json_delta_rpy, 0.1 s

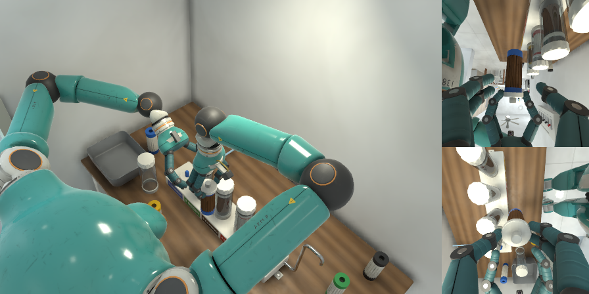R 354 -40 302, 0 1 -100, -98 20 0, 41, tips 0 -29 145, 12 29 147, -12 29 147. L 368 21 284, -16 -82 -55, 98 -20 1, 70, tips 0 44 145, 12 -43 147, -12 -43 147. Base. Camera -143 -412 1128, 56 38 -73, 60 -80 4

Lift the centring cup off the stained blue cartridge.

{"right": {"grip": 0.20}, "left": {"position": {"x": -1.8, "y": -7.4, "z": -4.8}, "grip": 0.56}}
